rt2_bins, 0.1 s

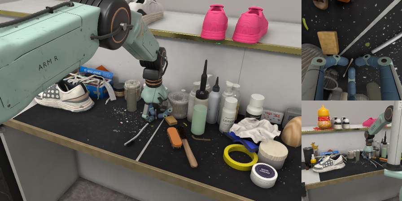R 452 501 0, 7 5 -100, -89 45 -4, 19, tips 0 -18 133, 15 9 132, -15 9 133. Camera 164 -267 548, 29 82 -50, 95 -33 1

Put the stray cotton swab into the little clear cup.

0 128 128 128 128 128 128 221 128 128 128 128 128 128 128 128 128
